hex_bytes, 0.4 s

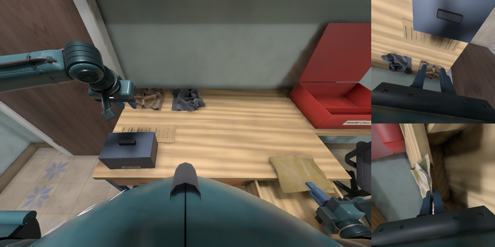R 452 511 141, -1 37 93, -2 93 -37, 5. L -205 308 357, -1 90 43, -100 0 -1, 32. Base. Head 0 49. Camera 1296, 0 75 66, 100 0 0

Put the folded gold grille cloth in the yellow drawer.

7EA87267A5E180E805EF4800800800800800800B5A800800800800800
